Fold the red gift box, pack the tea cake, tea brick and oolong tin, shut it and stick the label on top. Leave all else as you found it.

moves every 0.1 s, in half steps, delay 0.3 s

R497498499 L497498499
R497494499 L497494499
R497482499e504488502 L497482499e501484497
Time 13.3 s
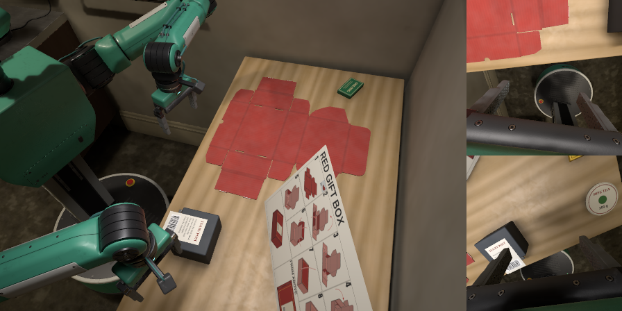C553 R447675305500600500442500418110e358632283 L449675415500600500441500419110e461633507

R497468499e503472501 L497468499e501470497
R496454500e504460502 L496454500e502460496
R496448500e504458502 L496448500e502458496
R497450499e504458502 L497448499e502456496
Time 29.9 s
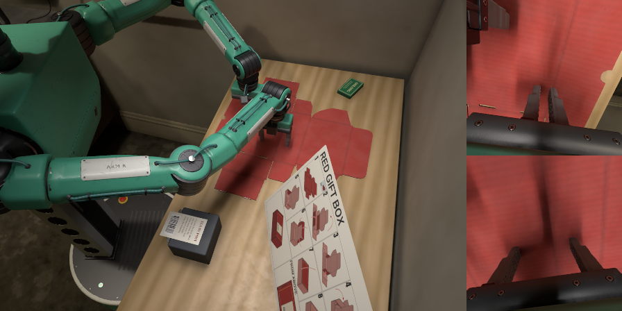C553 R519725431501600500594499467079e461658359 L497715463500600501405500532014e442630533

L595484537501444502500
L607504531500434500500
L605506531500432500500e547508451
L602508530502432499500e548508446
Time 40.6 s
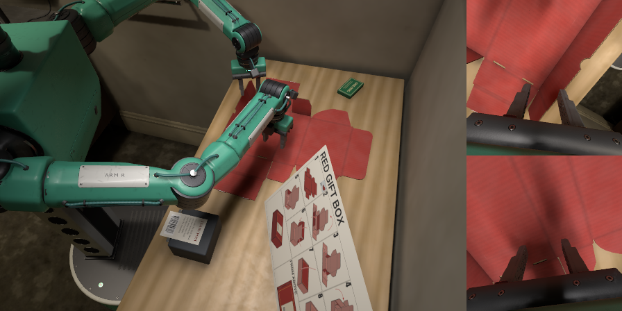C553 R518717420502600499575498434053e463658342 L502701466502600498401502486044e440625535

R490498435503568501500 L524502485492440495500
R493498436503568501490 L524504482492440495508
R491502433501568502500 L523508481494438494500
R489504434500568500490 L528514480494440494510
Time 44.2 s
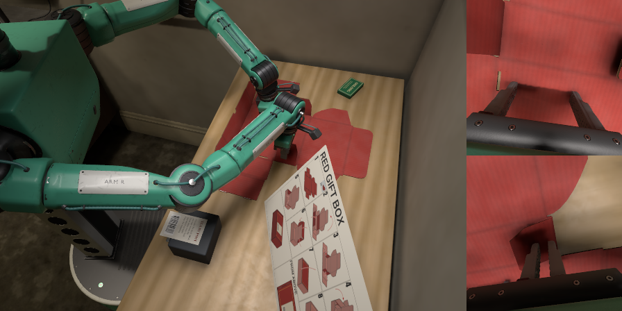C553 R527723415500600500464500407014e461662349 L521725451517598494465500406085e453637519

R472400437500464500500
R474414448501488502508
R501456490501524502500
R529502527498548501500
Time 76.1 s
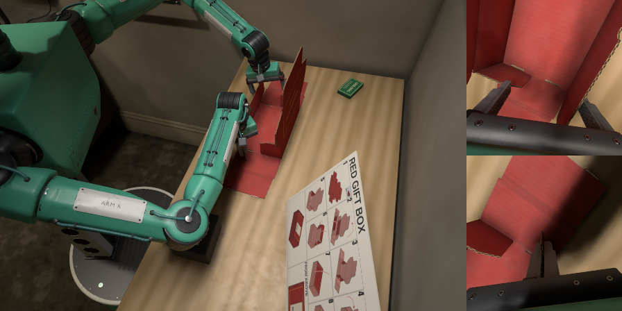C553 R493718416509600497414506449002e460668330 L518713474523597495405523520104e439630536

R516498521492432503500
R513498525493432504500
R512498526493430504500
R507498526492432503500e508476535
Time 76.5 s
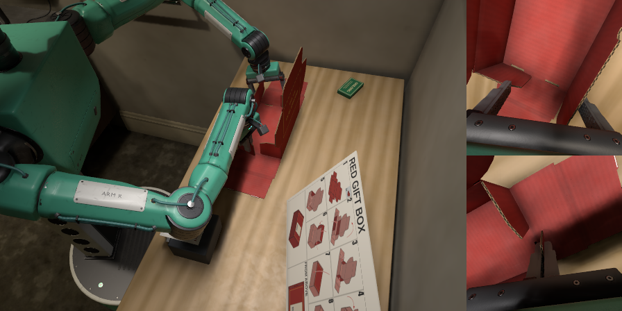C553 R498718421509600497450502413002e462662334 L518713474523597495405523520104e439630536

R503498527492432503500e507476533
R498500527492432503500e504482533
R494500525493432504500e503486531
R492500524493436504500e502488529
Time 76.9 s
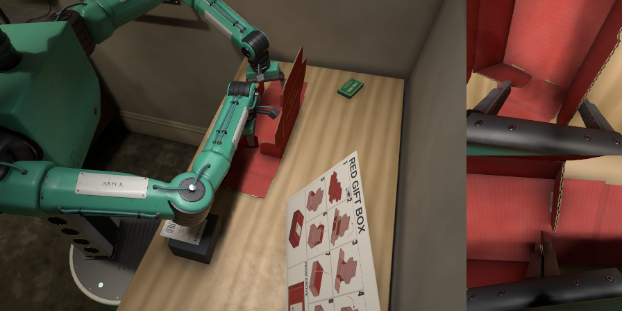C553 R499717427509600497500497400002e464657341 L519713475523597495405523520104e439630536

R488502522493442504500
R487502517493446504500
R488500515493452504500
R493500507495472503500
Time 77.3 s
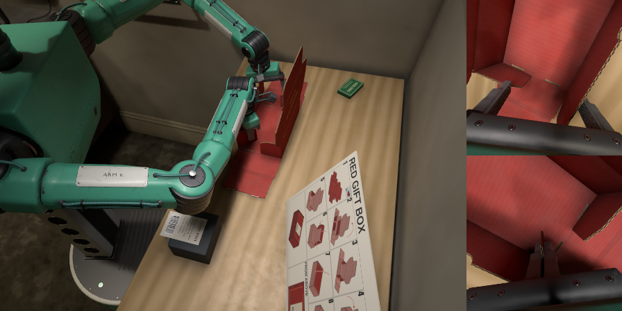C553 R498718433510600498546493411002e464655346 L518713475523597495405523520104e439630536

R497500499498496501500
R504498488500528500500
R509498477503554498500
R510498470503566498500e498506482
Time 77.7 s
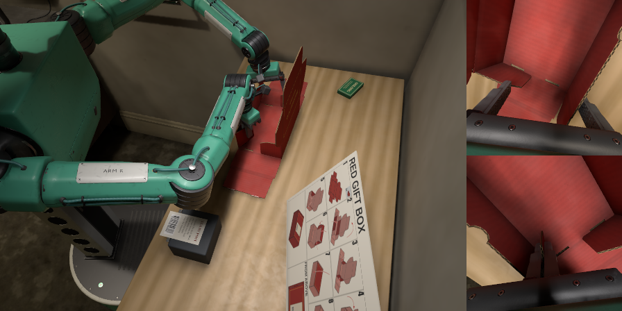C553 R497718435509600498564492424002e464654347 L518713475523597495405523520104e439630536

R507498470504568500500e498508482
R504498469504568500500e497510481
R502498470506564498524e498512478
R500498481502540499500
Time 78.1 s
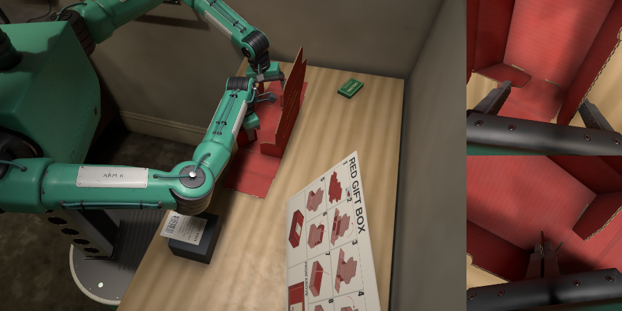C553 R499718430510599497525495403002e464656343 L519713474523597495405523520104e439630536

R499498491
hold
R499490498500502500500
R494448494502514499500
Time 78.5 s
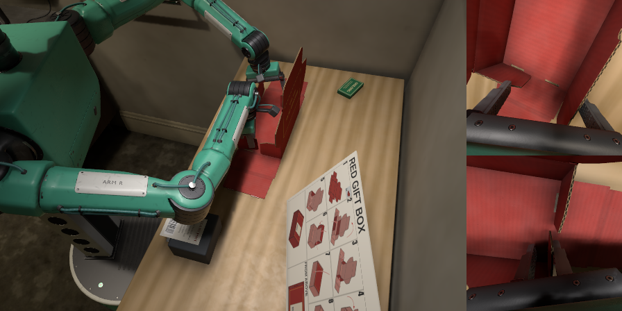C553 R499718426509600497494497400026e464658340 L518713474523597495405523520104e439630536

R488410484503526501497
R488420451503526501500
R489456415502522503500e498488418
R490490390503516505497e490498398
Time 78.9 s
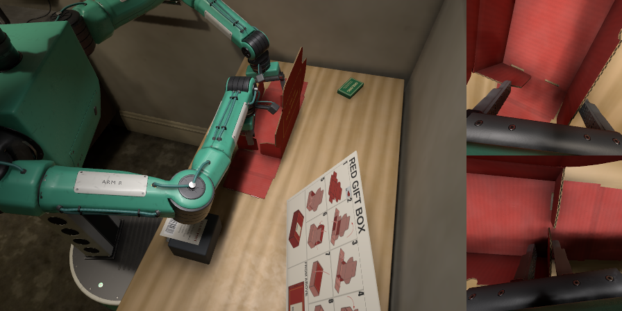C553 R498705424509600497482499402023e465654338 L518713474523597495405523520104e439630536

R491510380504510507494
R491518378503508508500
R491520378503510508500
R490528383502510506500
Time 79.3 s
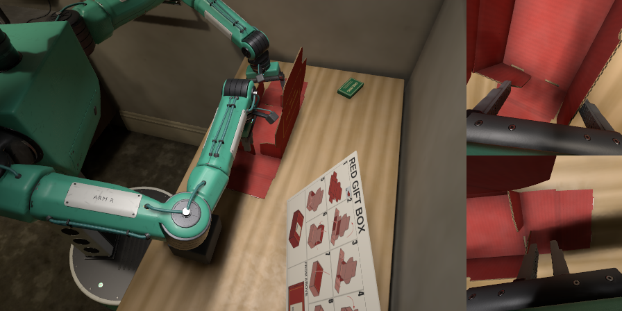C553 R497703404506600499472500404017e463654317 L518713474523597495405523520104e439630536

R493542391502508506497
R495570421e464524443
R496592453499504503500e473532472 L496510500502500506497
R497580481 L498510501
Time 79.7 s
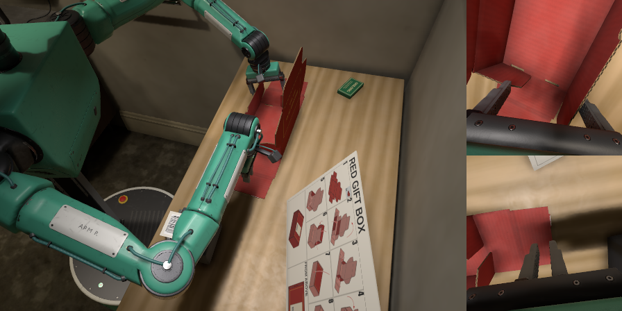C553 R496709379502600500465501406014e454658295 L518713474523597495405523520104e439630536

R498552494 L498510501
R499524498
hold
hold
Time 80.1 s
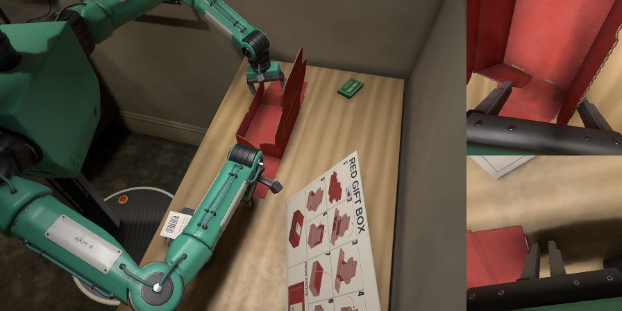C553 R495725373500600500464500407014e450664292 L519713474522597495405523520101e439630536

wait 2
R501502509
R505502518
R505502523500500500500
R505500518
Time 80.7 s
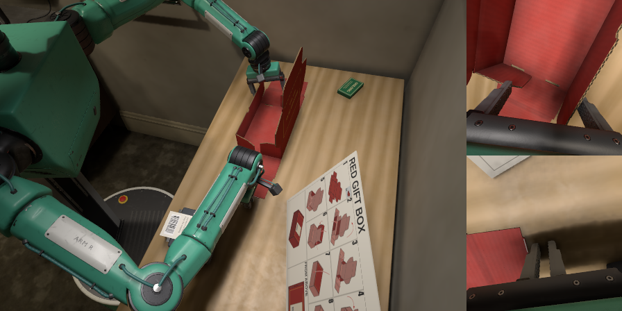C553 R495725373500600500464500407013e450664292 L519713474522597495405523520101e439630536

R502492515
R503480512
R503470512
R503464512
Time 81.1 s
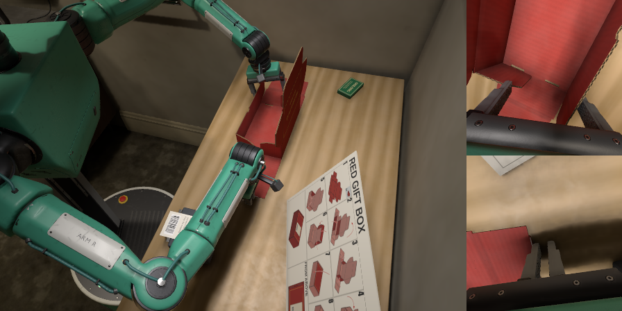C553 R496725376500600499464499407013e452664295 L519713475523597496405523520102e439630536

R503462517
R507460522503500498500
R510464531511500488500
R512472535521500477500e496494486
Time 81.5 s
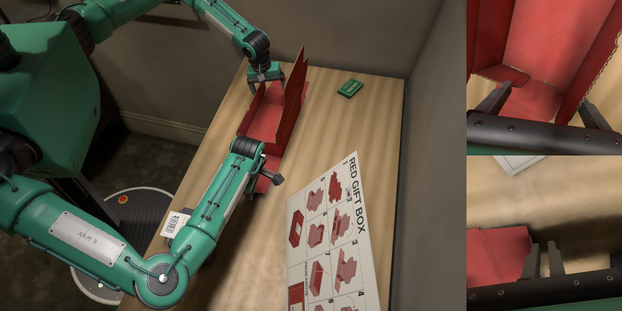C553 R497719377500600499463499407013e453662296 L519713475523597496405523519102e439630536

R510488531526502467500e480510468
R510504527529504460500
R509516525533504458500
R510522527534506460500
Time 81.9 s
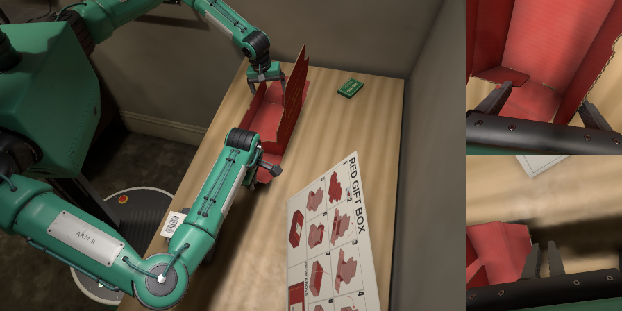C553 R499713383514598511463515408013e452661293 L519713475523597496405523519102e439630536

R509528530532510461500
R510528534529510463500 L494506499
R509496532515512467500
R508462531500514474500
